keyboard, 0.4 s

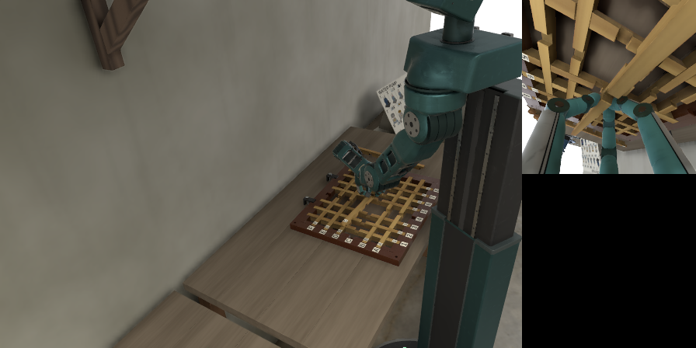R 317 996 1406, 24 91 33, -77 -3 63, 7, tips 0 -23 152, 5 3 151, -5 3 151. Base. Camera 1072, -6 52 85, 99 12 0

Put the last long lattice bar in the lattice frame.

> d8 f19 s5 k1 q2 l1 z31
